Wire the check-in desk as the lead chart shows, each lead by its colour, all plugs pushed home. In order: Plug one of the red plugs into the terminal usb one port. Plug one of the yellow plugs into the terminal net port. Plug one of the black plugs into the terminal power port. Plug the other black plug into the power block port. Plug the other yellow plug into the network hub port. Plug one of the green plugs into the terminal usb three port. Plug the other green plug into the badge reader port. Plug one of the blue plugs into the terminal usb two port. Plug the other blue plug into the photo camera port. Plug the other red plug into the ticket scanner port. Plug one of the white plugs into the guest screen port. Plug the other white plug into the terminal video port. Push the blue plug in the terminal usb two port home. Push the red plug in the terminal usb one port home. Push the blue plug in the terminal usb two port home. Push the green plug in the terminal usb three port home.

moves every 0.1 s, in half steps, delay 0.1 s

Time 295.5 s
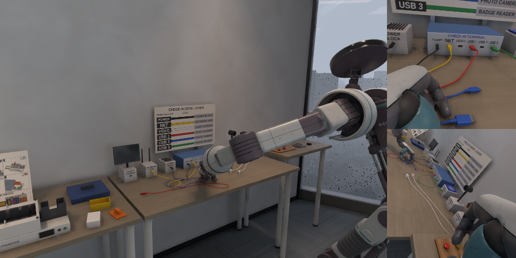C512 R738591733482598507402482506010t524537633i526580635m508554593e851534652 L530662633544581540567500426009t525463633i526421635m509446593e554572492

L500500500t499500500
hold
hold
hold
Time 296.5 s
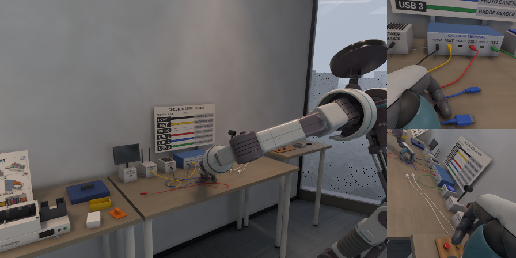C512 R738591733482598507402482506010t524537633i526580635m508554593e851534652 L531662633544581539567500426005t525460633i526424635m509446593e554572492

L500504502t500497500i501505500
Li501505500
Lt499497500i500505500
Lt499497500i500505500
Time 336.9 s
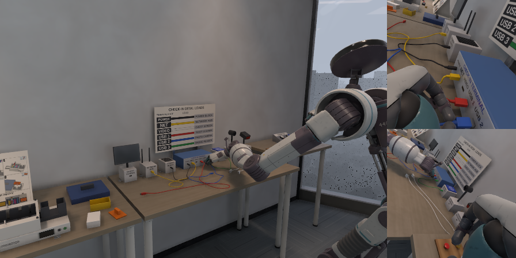C512 R738590732482598507402482506010t524537633i526580635m508554593e851534652 L529655697456566561577492564000t523454633i528435635m509444579e587620569

hold
L495502508500500498500
L500502504503500494500
L500502502507500491500
L500502500507500489500
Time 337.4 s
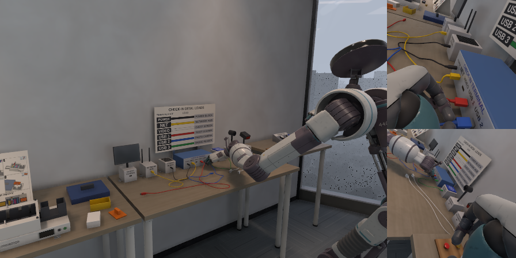C512 R738591733482598507402482506010t524537633i526580635m508554593e851534652 L529655697458566562577489563000t524454633i528435635m509444579e587621568

L500502500505500488500
hold
hold
hold
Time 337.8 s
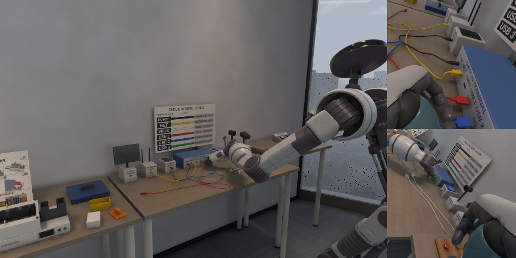C512 R738591733482598507402482506010t524537633i526580635m508554593e851534652 L530655697462566565576482563000t524454633i528435635m509444579e587621567

L498500504504498498500
L495502508508498497500
L495504510509500495500
L495502510504500498500
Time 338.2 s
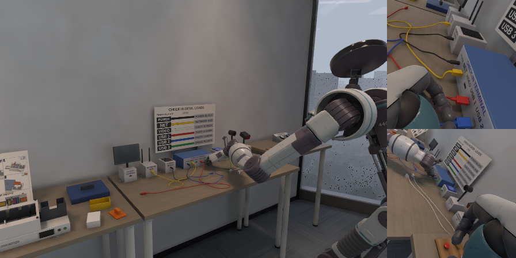C512 R738591733482598507402482506010t524537633i526580635m508554593e851534652 L529655697462565566575480563000t523454633i528435635m509444579e587622566

L493500509496500502500
L493498509487500505500
L493496511485500507500
L493496511489500505500
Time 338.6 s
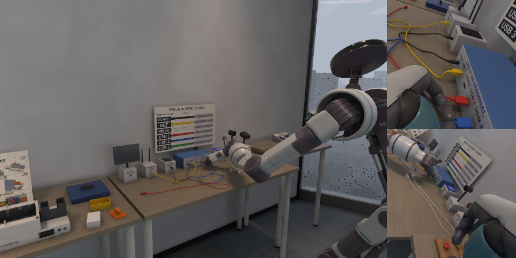C512 R738591732482598507402482506010t524537633i526580635m508554593e851534652 L529655698462567564576483563000t523454633i528435635m509444579e588621569

L493500511
L493504511504500498500
L493504511509500495500
hold
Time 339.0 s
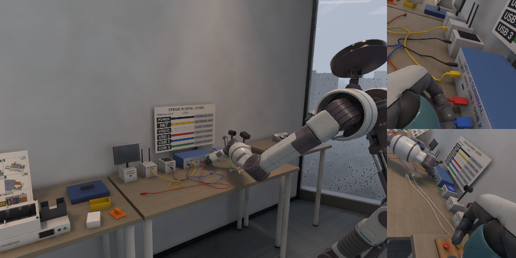C512 R738590732482598507402482506010t524537633i526580635m508554593e851534652 L529655698461567564576484563000t523454633i528435635m509444579e588621568

hold
hold
L493502511502500502500t503487494i502513493
L493506513506500505500t503487493
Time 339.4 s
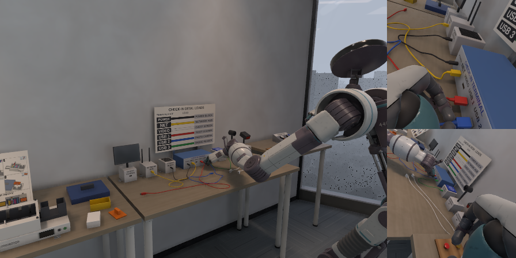C512 R738591732482598507402482506010t524537633i526580635m508554593e851534652 L529655698462566565576482563000t523454633i528435635m509444579e588621568

L492506515508500505500t503486493
L492502515504500500500
L490498515496500498500
L490496517491500493500
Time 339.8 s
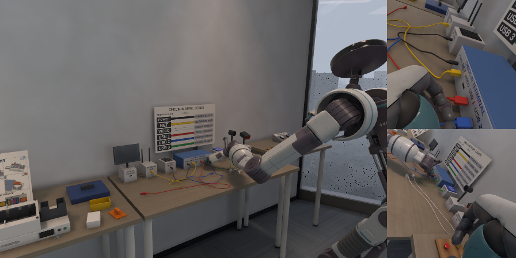C512 R738590732482598507402482506010t524537633i526580635m508554593e851534652 L529655698461563567576481562000t523454633i529435635m509444579e588622567

L492494515489500493500
L493494513490500495500
L493500513
L493502513502500502500
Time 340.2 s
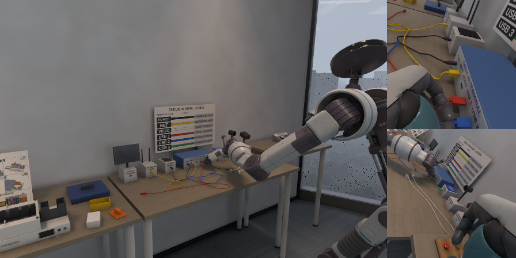C512 R738590732482598507402482506010t524537633i526580635m508554593e851534652 L528655698463569563575482563000t522453633i529435635m509444579e588620570

L494504516508500505500
hold
hold
L493502513
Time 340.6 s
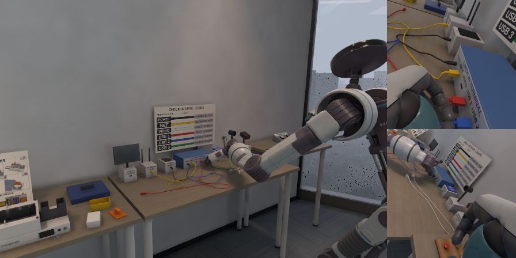C512 R738590732482598507402482506010t524537633i526580635m508554593e851534652 L528655699462566565576482563000t522453633i529435635m509444579e588621569

hold
L500504504t504489494i502512493
L497502508t503496497i500504497m500501505
L497504510t503505499i499492499m500501511
L499500508t502510501i498486501m500501508
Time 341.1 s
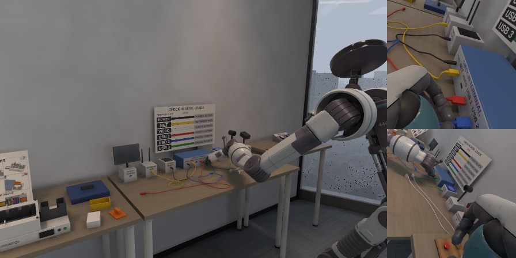C512 R738591733482598507402482506010t524537633i526580635m508554593e851534652 L528655699462566565576482563000t522453632i528434634m509445581e588621569

Lt503511502i498486501
L498502502t503511503i498487502m500500503
L500498496t503509502i499491501
L505488488t502508502i499493501m500500505
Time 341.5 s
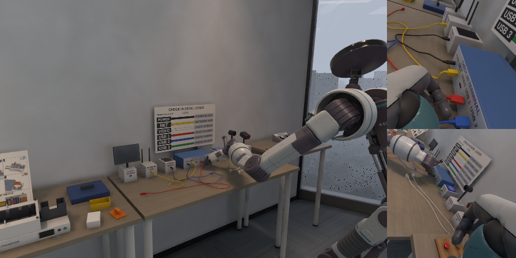C512 R738591733482598507402482506010t524537633i526580635m508554593e851534652 L528654699462566565576482562007t524461633i526421635m509446589e588621569

L513470475m500500503
L524440458t501504501e478500462
L530422443498508500500t499497499i500502500e466494440
L526420442494526499500t499496499i501505500e452486419
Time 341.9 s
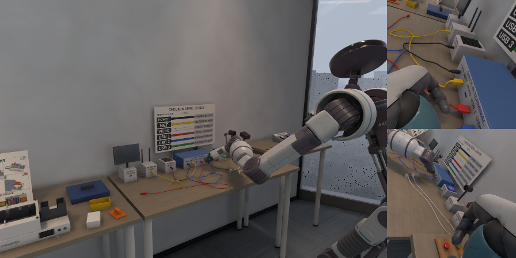C512 R737591733482598507402482506010t524537633i526580635m508554593e851534652 L533645692462566565576482562017t525468634i525415635m509446593e586622563

L514432443490542499500t499496499e442474402
L500454440488552501500e437464385
L488468437490558501500i500501500e438454373
L483482434490560501500t500499500e441446369
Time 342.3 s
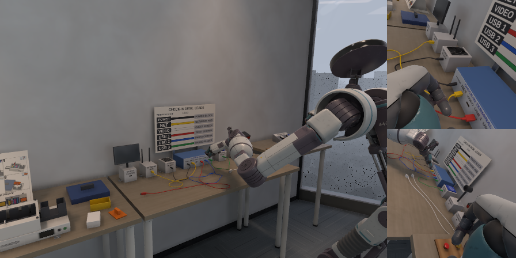C512 R738591733482598507402482506010t524537633i526580635m508554593e851534652 L536633680483570569592487537010t524464633i526420635m509446593e575617543

L479488434490560503500e446436374
L478494436491560505500e453428383
L476496439491560505500e459422391
L476504439491560505500e465420404
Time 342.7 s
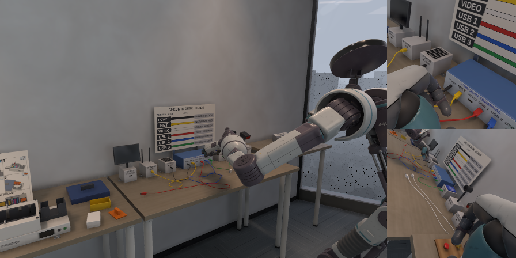C512 R738591733482598507402482506010t524537633i526580635m508554593e851534652 L532631665512577563599492490009t524463633i526420635m509446593e562600512

L474506439493560505500e472420415
L474510439495560508500e477422427
L476522439497556508500
L481534448499552506500e488446461
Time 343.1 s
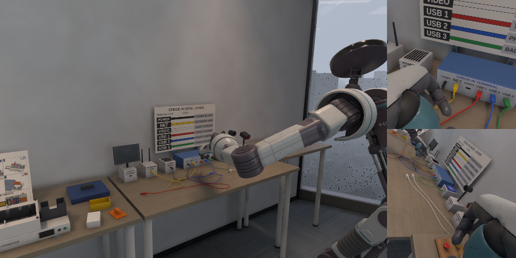C512 R738591733482598507402482506010t524537633i526580635m508554593e851534652 L529634653530581551589496454009t524463633i526420635m509446593e558588500

L486544456499546506500e492462479
L494554475499534506500e498492498
L503562492500522504500e503516510
L508550503500512500500
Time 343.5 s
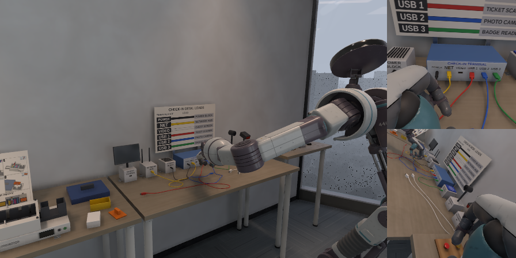C512 R737591733482598507402482506010t524537633i526580635m508554593e851534652 L528644645539583540572500430009t524463633i526420635m509446593e556581495

L506532503
L504516502
L504506500
hold
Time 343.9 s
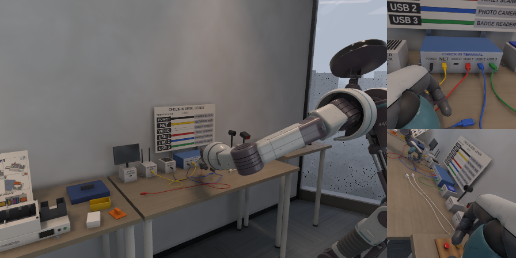C512 R737591733482598507402482506010t524537633i526580635m508554593e851534652 L529650646541583539569500428009t524463633i526420635m509446593e557585498

hold
L499508512500498502500
L499518526500494502500
L503534532502492502500
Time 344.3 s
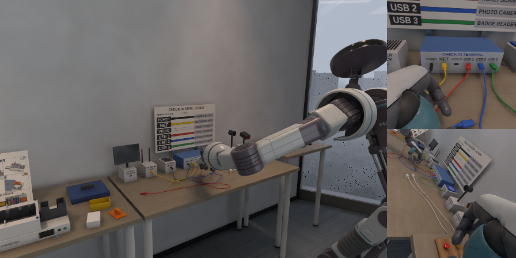C512 R738591733482598507402482506010t524537633i526580635m508554593e851534652 L529651648540583539570500429009t524463633i526420635m509446593e557585498

L505544529502490502500
L506538519
L503524508
L500510502
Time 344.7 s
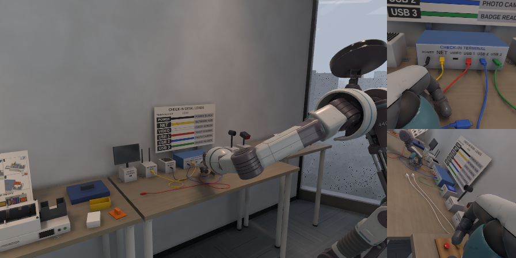C512 R737591733482598507402482506010t524537633i526580635m508554593e851534652 L529660653537583542574501432009t524463633i526420635m509446593e559592504

hold
L500500500
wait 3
L502500500
L502502500
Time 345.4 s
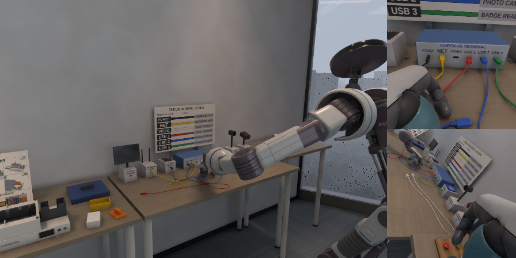C512 R737591733482598507402482506010t524537633i526580635m508554593e851534652 L529660653537583542574501432009t524463633i526420635m509446593e559592504

L502506502
L502508502
L502508500
L500506500
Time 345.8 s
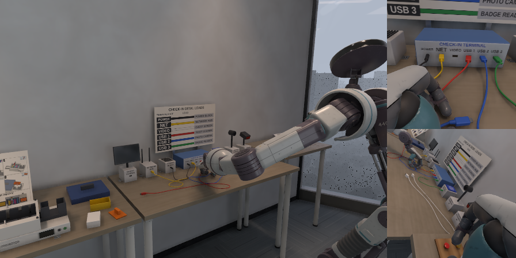C512 R737591733482598507402482506010t524537633i526580635m508554593e851534652 L530662653537583542574501432009t524463633i526420635m509446593e559593504

L500506500
L500506500
L500510500
L500500500
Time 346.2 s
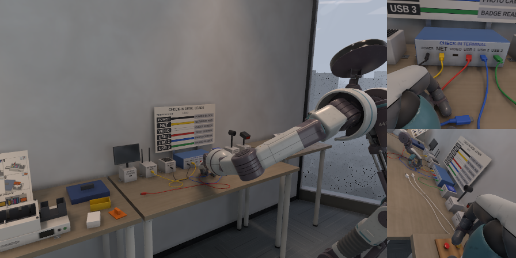C512 R738591733482598507402482506010t524537633i526580635m508554593e851534652 L530662653537583542574501432009t525463633i526420635m509446593e559593504

Lt499500501
Lt499500501
hold
Lt499500500
hold
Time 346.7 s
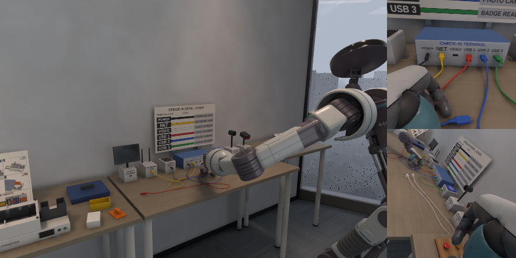C512 R738591733482598507402482506010t524537633i526580635m508554593e851534652 L530662653537583542574501432009t525462633i526420635m509446593e559593504

L500502500t499499500i500502500
Lt500496500i501505500
L498504498
Li501505500
L498504500t499498500i500505500
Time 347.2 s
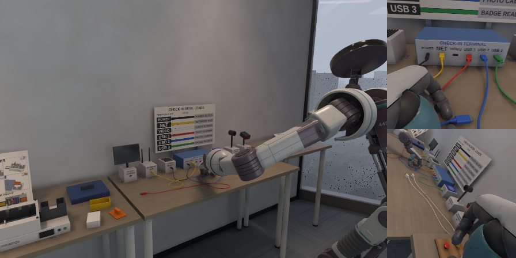C512 R738591733482598507402482506010t524537633i526580635m508554593e851534652 L530662653537583542574501432003t525459633i527425635m509446593e559593504

Lt499498500i500505500
Lt499497500i500505500
Lt499497500i501505500
Lt499496500i501505500
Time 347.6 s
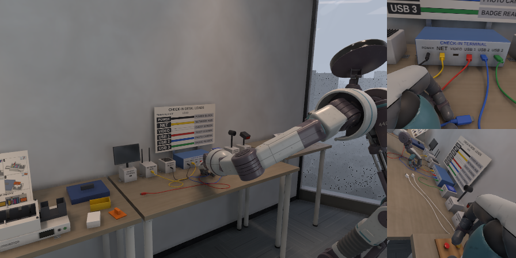C512 R738591733482598507402482506010t524537633i526580635m508554593e851534652 L530662653537583542574501432000t525457633i527431636m509446593e559593504

Lt499496500
Lt499501500i500501499
Lt499497498i500504497m500500499
Lt500493496i501508495m500501496
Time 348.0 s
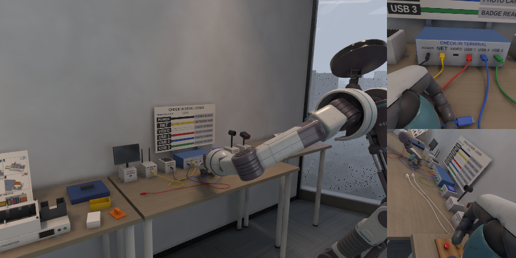C512 R738591733482598507402482506010t524537633i526580635m508554593e851534652 L529662653537583542574501432000t525456633i528433636m509446593e559593504

Lt500489496i502511495
L500496500i502510495m500500496
L502488500m500500496
L506472501t500491496i502509495m500500496
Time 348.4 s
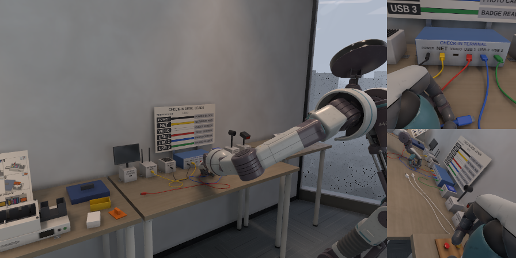C512 R737591733482598507402482506010t524537633i526580635m508554593e851534652 L530661653537583542574501432000t525454633i528435635m509446588e559593504

L508458501500498500500t500494498i501506497m500500496
L514446503498494498500t500496498i501505497m500500496
L523440508496490496500m500500496
L538434520495484493500t500495498i501506497m500500496
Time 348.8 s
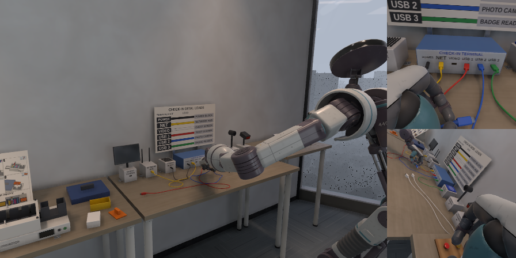C512 R737591733482598507402482506010t524537633i526580635m508554593e851534652 L532652653536583542576500435000t525454633i528435636m509446583e559591502

L553434531493480491500t500493497i501507496m500499497
L566444543493476489500t500492497i501508496e498512536
L575456552493472489500t501491496i502509495m500498499e503522553
L581470556493470487500t501490495i502510494m500499499
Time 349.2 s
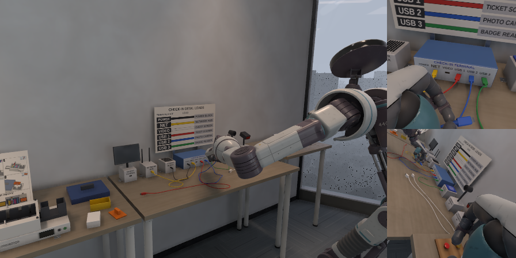C512 R738591733482598507402482506010t524537633i526580635m508554593e851534652 L546638662535582545587490451000t525454633i528435636m509445579e558592508

L581476558493470487500t501489495i502511493
L583484557493468487500
L583488559495466489500e525546591
L581492558495464489500e528544597
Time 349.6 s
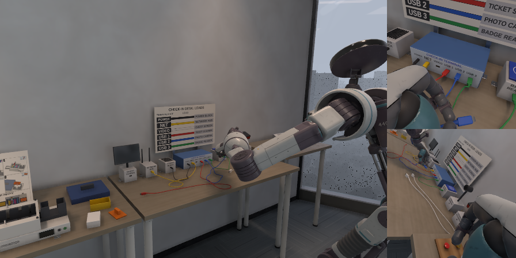C512 R737591733483598507402482506010t524537633i526580635m508554593e851534652 L563634674531581550594480474000t525454633i529435636m509444579e562602525

L581492558495464489500e536544602
L583496559497464490500e544542605
L582496561499464490500e550540605
L580500560499464490500e555536608
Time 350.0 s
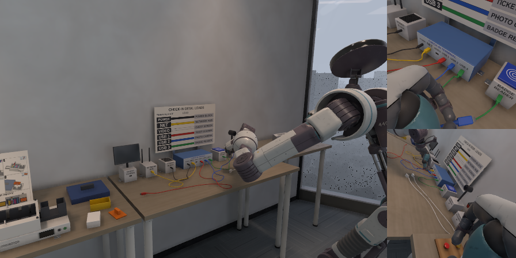C512 R737591733483598507402482506010t524537633i526580635m508554593e851534652 L579632687523579557596472500000t525454633i529435636m509444579e571611546

L582502563499464492500e563532611
L582502565499464494500e569528611
L584504565501464494500e575522610
L584506565500464496500e580518606
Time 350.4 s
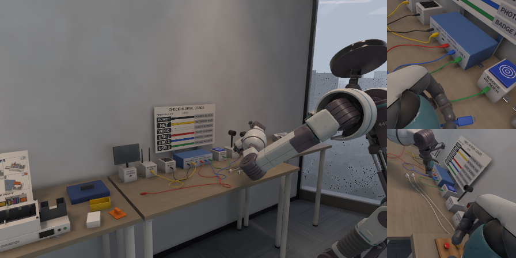C512 R737591733483598507402482506010t524537633i526580635m508554593e851534652 L593632699513577562591466522000t525454633i529435636m509444579e581616564

L582506568500466498500e586510607
L577514574500468498500e590504606
L570520579500468498500e593494600
L550538585500470498500e589488591
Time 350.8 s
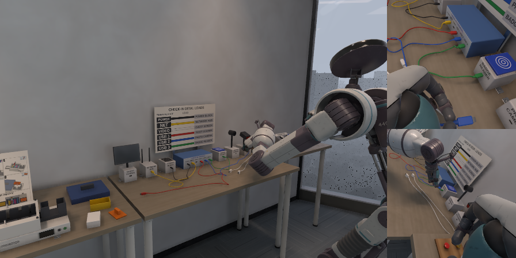C512 R738591733483598507402482506010t524537633i526580635m508554593e851534652 L609634714500577564582463544000t524454633i529435636m509444579e598619586

L521548587500474500500e578480582
L487560573500478500500e556480560
L462558557500484500500
L450550537
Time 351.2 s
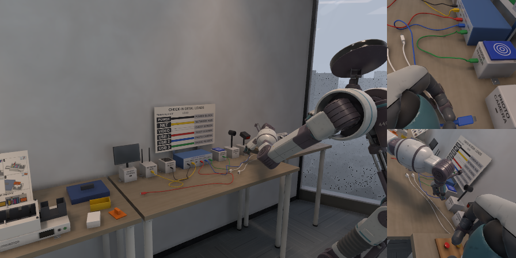C512 R738591733483598507402482506010t524537633i526580635m508554593e851534652 L610645731488577563572463559000t524453633i529435636m509444579e615615603

L455540524502498500500
L466528515
L481516508
L492508503
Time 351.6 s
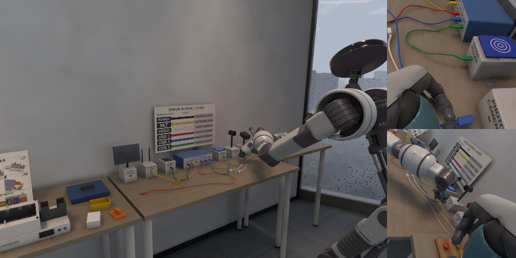C512 R737591733483598507402482506010t524537633i526580635m508554593e851534652 L602652736487577563570463560000t524453633i529435636m509444579e617613607

Lt501491496i501510494
Lt501494497i500507496
Lt501495498i500506497
hold
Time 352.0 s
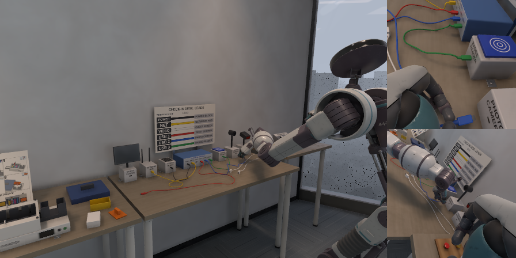C512 R737591733482598507402482506010t524537633i526580635m508554593e851534652 L601653736487576563571463560000t523454633i528435636m509444579e617613607

L498498502506504499500
L498498504515508495500t501496498i501505497m500500501
L496496504517510492500m500500502
L495492506517510492500m500501503
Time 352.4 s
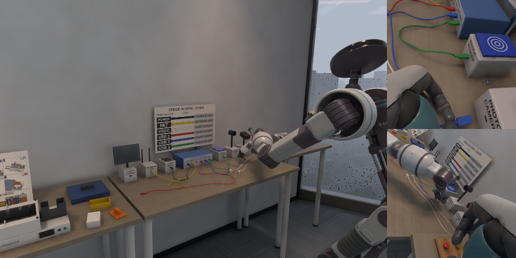C512 R738591733482598507402482506010t524537633i526580635m508554593e851534652 L601652737491572568572457555000t523454633i528435636m509445579e615615604

L499492508511506495500m500501503e483504484
L501494506504502498500
hold
hold
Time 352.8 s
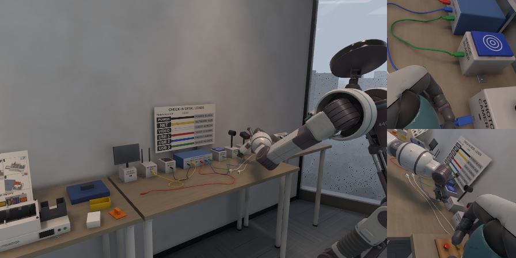C512 R738591733482598507402482506010t524537633i526580635m508554593e851534652 L601651739496568573573452549000t523454633i528435636m509446582e612616601

hold
hold
L498500502
L496498504
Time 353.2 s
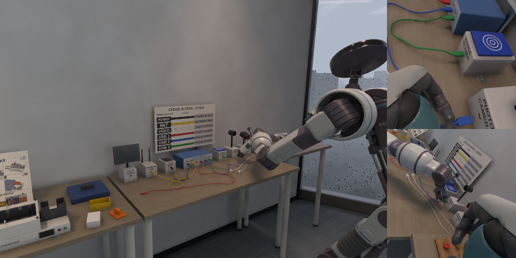C512 R737591733482598507402482506010t524537633i526580635m508554593e851534652 L601651739496568573572452549000t523454633i528435636m509446582e612616601

L495496506
L495496506
L495498506
L495498506
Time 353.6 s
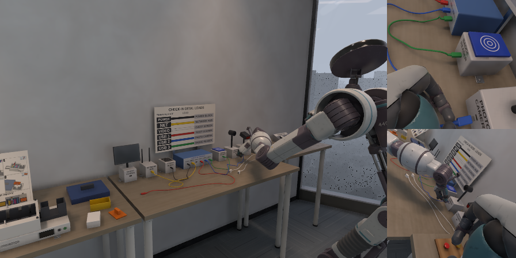C512 R738591733482598507402482506010t524537633i526580635m508554593e851534652 L600650740496568573573452549000t523454633i528435636m509446582e613615602

L496500504
L498502502
L498504502
L498504502
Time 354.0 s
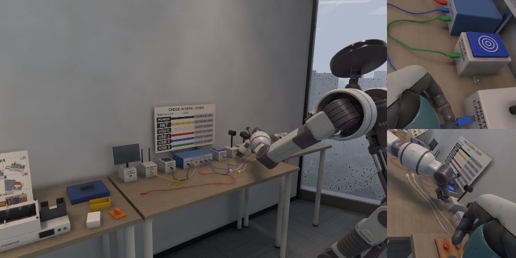C512 R737591733482598507402482506010t524537633i526580635m508554593e851534652 L599650741496568573572452549000t523454633i528435636m509446582e613615603

L498504502
L498504502
L498504502
hold
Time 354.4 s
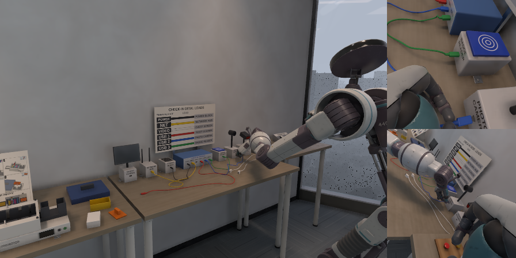C512 R737591733482598507402482506010t524537633i526580635m508554593e851534652 L599651741496568573572452549000t523454633i528435636m509446582e613615603

L500504502
L498506502
hold
L498504500
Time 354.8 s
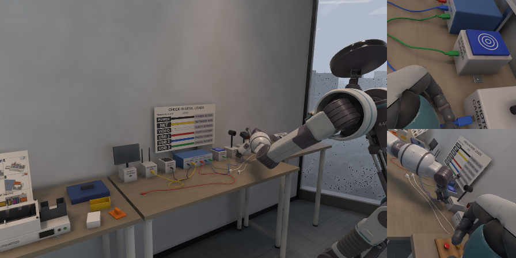C512 R738591733482598507402482506010t524537633i526580635m508554593e851534652 L598652742496568573573452549000t523454633i528435636m509446582e613615603

L498504502
L498504502
L500502502
L500504500
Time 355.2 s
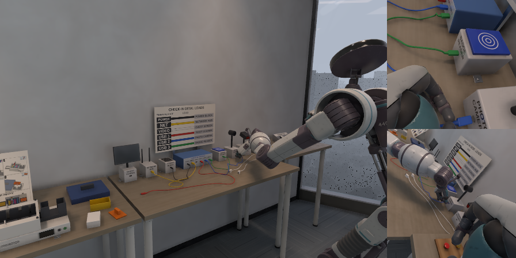C512 R737591733482598507402482506010t524537633i526580635m508554593e851534652 L598653742496568573572452549000t523454633i528435636m509446582e614615603

L500504500
L498504502
L498504502
L498504502
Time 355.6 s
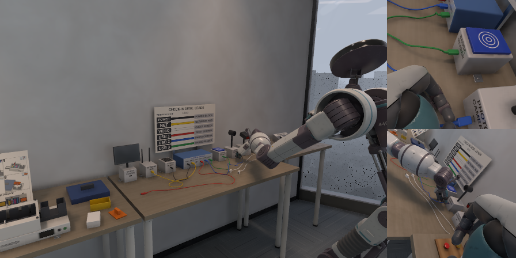C512 R738591733482598507402482506010t524537633i526580635m508554593e851534652 L598653742496568573572452549000t523454633i528435636m509446582e614615603

L500500500
hold
hold
hold
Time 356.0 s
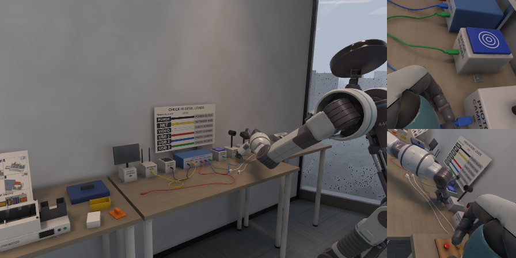C512 R737591733482598507402482506010t524537633i526580635m508554593e851534652 L598653742496568573572452549000t523454633i528435636m509446582e614615603

Lt501494498i501506497m500499498
hold
L498500502
L498500504m500500498
L498500504t502494497i501506496
L496502504t502493497i501507496
